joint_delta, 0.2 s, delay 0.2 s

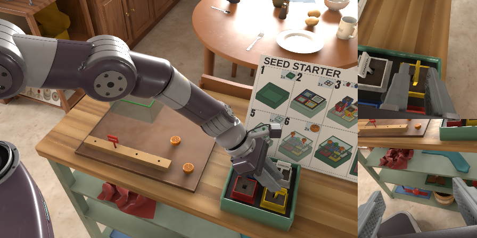R joints 53 48 13 130 65 55 -9, 290 -218 1024, 33 80 -50, 92 -40 -4, 94. L joints -7 46 51 42 -98 -25 -111, 638 21 966, 49 -49 -72, -71 -70 0, 24. Torso joints 831. Base. Camera 284 -286 1609, 25 66 -71, 92 -39 -4

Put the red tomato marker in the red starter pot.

R499500500500501500501500 L577313671573557456369500 B500500500
